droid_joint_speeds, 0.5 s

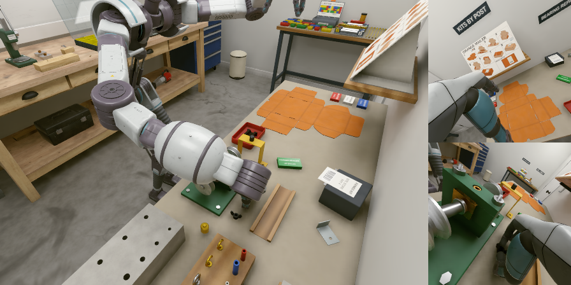R joints 93 53 -78 53 121 -81 -96, 774 -492 -2, 1 0 -100, 1 100 0, 3, tips 24 40 133, 27 74 134, 9 54 85. L joints 110 43 -48 115 68 -111 57, 658 165 462, 0 -1 -100, -100 0 0, 119, tips 22 14 152, 30 -130 154, 6 -130 154. Torso joints 480. Base. Camera 875 -1007 656, -32 71 -63, 91 42 0

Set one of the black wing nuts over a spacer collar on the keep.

[0.14, 0.12, 0.00, 0.21, 0.00, -0.07, 0.19, 1.00, 0.000, 0.000, 0.000, 0.002, -0.002, 0.000, 0.000, 0.000, -0.007, 0.00, 0.01, 0.00, 0.01, 0.00, 0.00, 0.00, 0.00, 0.000, 0.000, 0.000, 0.000, 0.000, 0.000, 0.000, 0.000, 0.000, 0.000, 0.000, 0.000, 0.000]
